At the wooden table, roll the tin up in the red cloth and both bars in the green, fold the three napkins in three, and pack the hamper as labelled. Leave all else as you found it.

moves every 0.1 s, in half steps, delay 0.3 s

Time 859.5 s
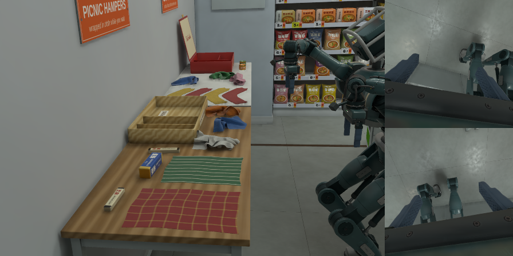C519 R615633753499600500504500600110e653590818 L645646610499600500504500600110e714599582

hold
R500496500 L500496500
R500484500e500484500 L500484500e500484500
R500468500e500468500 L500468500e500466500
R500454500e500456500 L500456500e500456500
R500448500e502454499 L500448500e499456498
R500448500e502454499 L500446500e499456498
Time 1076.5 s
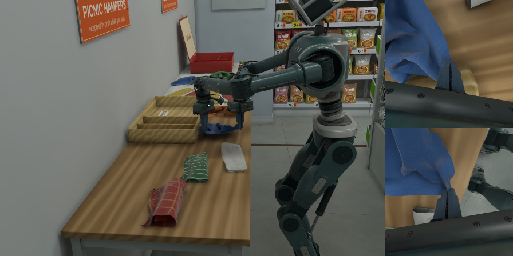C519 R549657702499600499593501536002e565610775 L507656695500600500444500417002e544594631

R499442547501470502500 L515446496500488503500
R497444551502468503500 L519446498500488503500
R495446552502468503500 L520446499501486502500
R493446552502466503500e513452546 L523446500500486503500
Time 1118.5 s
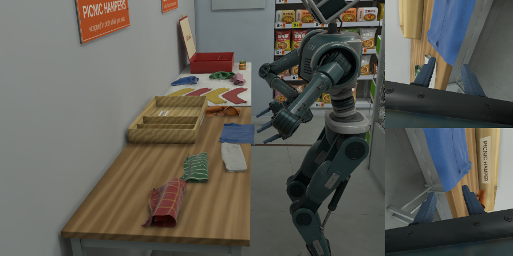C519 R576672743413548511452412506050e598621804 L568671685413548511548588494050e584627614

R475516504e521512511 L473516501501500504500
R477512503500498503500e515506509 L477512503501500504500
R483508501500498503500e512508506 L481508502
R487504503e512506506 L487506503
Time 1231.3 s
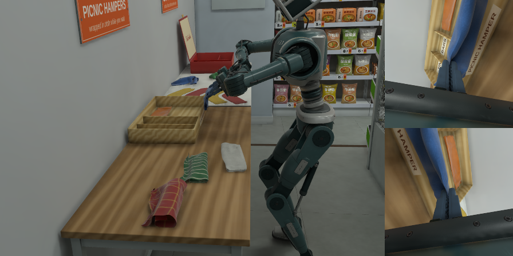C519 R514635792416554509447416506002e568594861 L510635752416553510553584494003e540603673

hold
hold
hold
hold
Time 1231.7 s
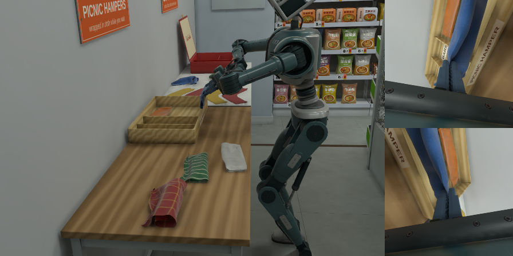C519 R511635797416554509447416506002e565594866 L507635757416553510553584494003e537603679

hold
R489502506 L489502506
R477504510 L477504510
R464506516499500498500 L464508516499500498500
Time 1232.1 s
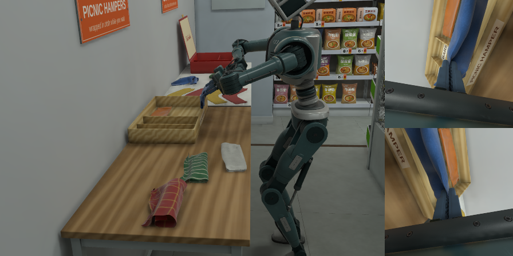C519 R511635797416554509447416506002e565594866 L507635757416553510553585494003e537603678

R456508519 L456508519
R453510522500500497500 L453508522500500497500
R453510522 L453510522
R453508522499500498500 L453510522500502497500
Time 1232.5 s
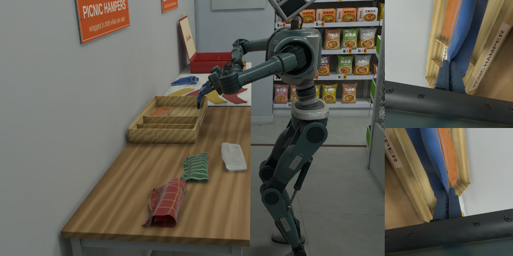C519 R505636800416554509446416506002e567594867 L500636760416554509554584494003e536603680

R453508522499500498500 L455510523
R453510522500500497500e498490501 L452508523
R453510522 L453508522500500497500
R455510520500500497500 L453508522e493490526
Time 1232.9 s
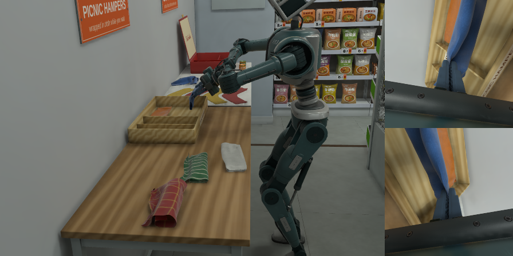C519 R495638804417556509445417507002e568593868 L490638764418556510555583494003e535603684

R455510520 L453510522
R453508522499500498500 L453510522499502498500
R453510522 L453510522
R453508522500502497500 L453508522500500497500
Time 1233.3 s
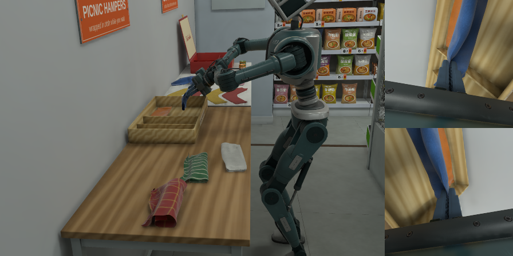C519 R485640809418557510443418506002e567592868 L480640769418557510556582494003e534602689

R455510520 L453510522500500497500
R455516518499500496500 L454514519500500497500
R457524516 L457522516499500496500
R460530511499500496500 L462530513498500494500
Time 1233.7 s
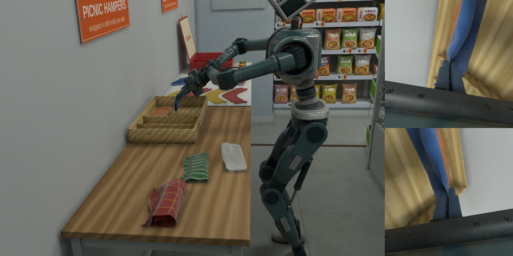C519 R475642813419558510442419507002e565593866 L470642773419558510558581493003e533602696

R464538506499500493500 L463538509499500493500
R468542505498500491500e483508475 L468542505499500493500
R475544504498500491500e483508475 L477544503499500493500
R496544501500500490500 L496544501500502490500
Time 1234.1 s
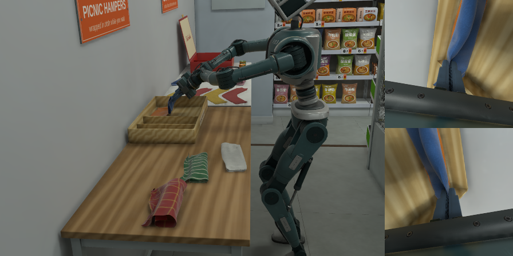C519 R467649816422561510439421508002e562595861 L462648776422562509561579493003e534604703

R516544498499500486500 L516544498499500486500
R535536496497500477500 L533536494497500477500
R545530495496500470500 L543530494495500471500
R543528496497500467500 L542528495495500468500
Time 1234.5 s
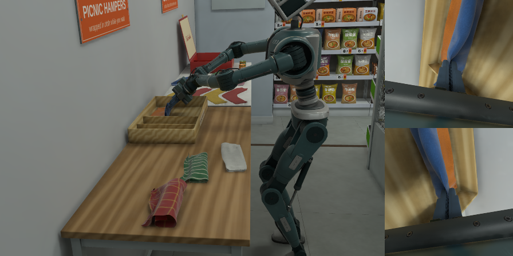C519 R465658816427568509433426508002e560597858 L460658776427567509567574492003e535607706

R536532494497500467500 L538532496496500465500
R526532495496500470500 L528532496495500468500
R520530497496500472500 L520530497496500472500
R514524499497500480500 L514524499497500480500
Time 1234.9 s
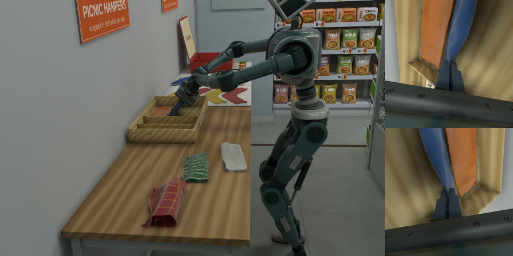C519 R473665815444582507418443510002e559596858 L468664775443582507582557490003e535607706

R509516498497500487500 L510518500499500486500
R504508499499500493500
hold
hold
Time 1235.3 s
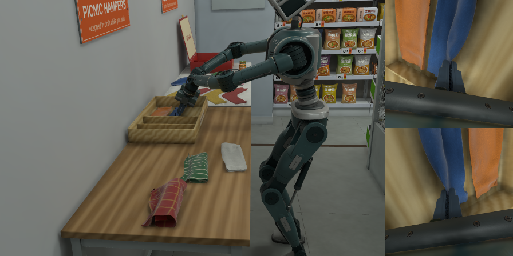C519 R477670814457590505411457511002e558597855 L472669775457590506589543489003e536608710

R500500500
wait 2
L499500498
L500500497499500498500
hold
L500500500
hold
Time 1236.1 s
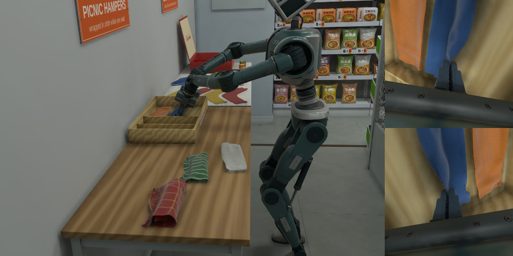C519 R477670814458591505410458511002e558597855 L472670775458590506590543489003e536608710

hold
R503500500499500496517 L503500500500500497517
R506498501499500493500 L504498499499500493500
L504498499
R502498499500500497500
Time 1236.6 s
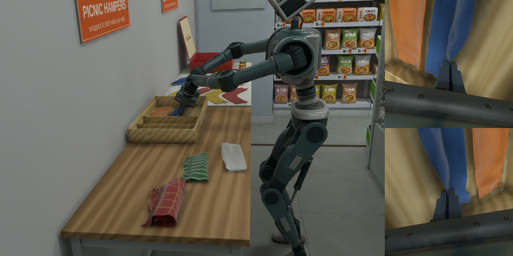C519 R477670814458591505410458511002e557597855 L472670774458591505590542489005e536608710

hold
hold
hold
hold
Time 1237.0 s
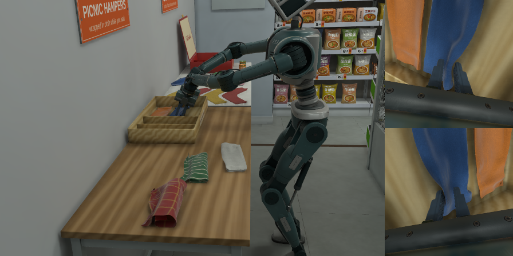C519 R478670814461592505409461511019e557596854 L473669774461592505591539488020e536608710

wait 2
R512502499499500493500 L512502499499500493500
R523502497498500484500 L523502497498500484500
R535502496496500475500e496490498 L536500494497500477500e495490504
R542498495496500472500 L542496495496500472500
R538484496497500477500 L538484496496500475500
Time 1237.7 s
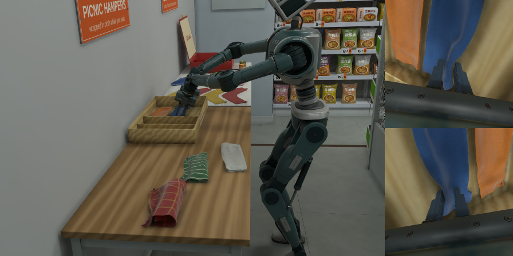C519 R479670814464593505407464512019e557596854 L474670774464593505593536488020e536608711

R529468498498500481500 L529470498498500481500
R517458499499500488500 L518458496499500488500
R510456497 L509456495
R506454498500500497500 L504454499499500496500
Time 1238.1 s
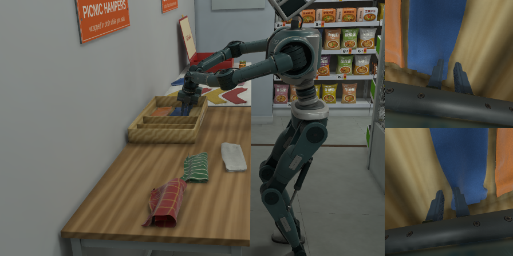C519 R487668813481598502403481512019e557593855 L482668773481598502597519488020e535605711

R504454499499500496500 L504454499
R503452500 L503454500
R501454502 L502454499
R500458500 L500458500
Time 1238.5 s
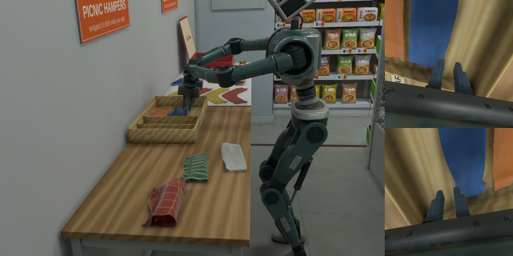C519 R489659813485599502402485513019e557589856 L484658773486599502598514488020e534601710

R500464500e497476500 L500464500
R500474500 L500472500
R500480500 L500482500
L500490500
